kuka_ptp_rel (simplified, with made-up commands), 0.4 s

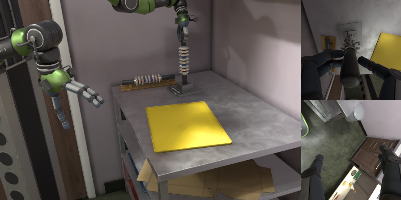R joints 4 -35 141 0 -110 1, 304 -238 1080, 57 -6 -82, 82 -7 57, 126, tips 0 -75 146, 12 74 147, -12 74 147. L joints 52 42 51 37 -111 69, 488 649 1078, 0 0 -100, 39 -92 0, 27, tips 0 23 128, 12 -22 131, -12 -20 130. Torso joints 835. Base. Camera 699 -939 1435, -24 89 -39, 97 22 -7

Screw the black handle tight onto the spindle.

R: PTP_REL {A1 0.12, A2 -0.04, A3 0.01, A4 0.01, A5 0.04, A6 -0.12}
L: PTP_REL {A1 0.32, A2 -11.09, A3 19.08, A4 -0.43, A5 23.03, A6 41.07}
L: GRIP(38.1)
L: SET_thumb({thumb_x 0.0, thumb_y 2.9, thumb_z 0.4})
L: SET_index({index_x 0.0, index_y -2.4, index_z 0.0})
L: SET_middle({middle_x 0.0, middle_y -3.6, middle_z 1.1})
